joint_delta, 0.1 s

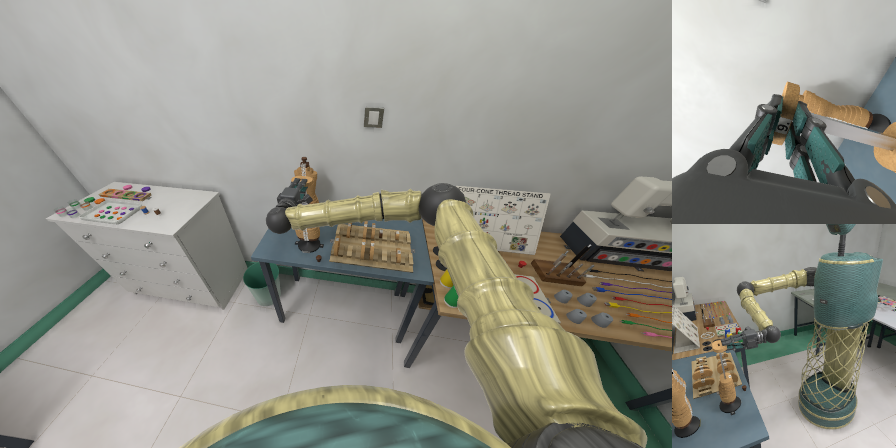R joints 87 21 78 96 -3 95 13, 936 -16 365, 94 -34 0, 0 0 -100, 15. Torso joints 724. Base. Head -10 40. Camera 134 -16 824, 75 -14 -64, -18 -98 0

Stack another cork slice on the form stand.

R497499498498498499503485 B500500500
